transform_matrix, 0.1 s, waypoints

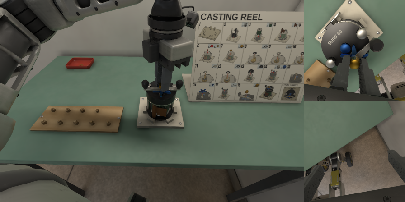R 400 -357 1075, 0 0 -100, 0 -100 0, 110. L 375 105 997, 0 0 -100, -62 -78 0, 17. Base. Head 22 45. Camera 115 30 1204, 65 26 -71, 37 -93 0
right matrix: 1.000 0.000 0.000 0.400 0.000 -1.000 0.000 -0.357 0.000 0.000 -1.000 1.075; gripper: 0.110
left matrix: 0.785 -0.620 0.001 0.375 -0.620 -0.785 0.000 0.105 0.000 -0.001 -1.000 0.997; gripper: 0.017
base: 0.000 0.000 0.000
head: 0.379 0.790

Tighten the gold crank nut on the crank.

left matrix: 0.715 -0.699 0.001 0.375 -0.699 -0.715 0.000 0.104 0.000 -0.001 -1.000 0.998; gripper: 0.000
